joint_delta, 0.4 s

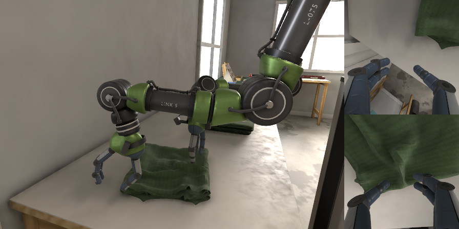R joints -38 -2 96 33 -71 123, 373 79 84, 0 0 -100, 1 -100 0, 50, tips 0 -34 146, 12 33 147, -12 33 146. L joints 13 11 85 -1 -114 9, 532 341 93, 33 19 -92, -87 -32 -37, 50, tips 0 34 146, 12 -33 147, -12 -33 147. Torso joints 751. Base. Camera 202 779 431, 34 -90 -27, -93 -36 2

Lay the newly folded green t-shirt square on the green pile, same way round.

R503496518493470487501t500500500i500501500m500500500 L433523470426506324501t500500500i500500500m500500500 B500500500
